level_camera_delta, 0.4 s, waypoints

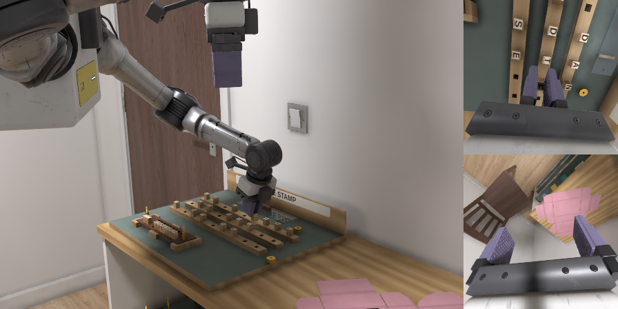R -12 112 874, 0 100 0, -5 0 100, 94. L 32 566 1520, -20 94 29, 80 -1 60, 13. Base. Camera 1513, -1 26 97, 100 4 0

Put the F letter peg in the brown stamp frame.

R500500500 L358495546500500502487 B500500500
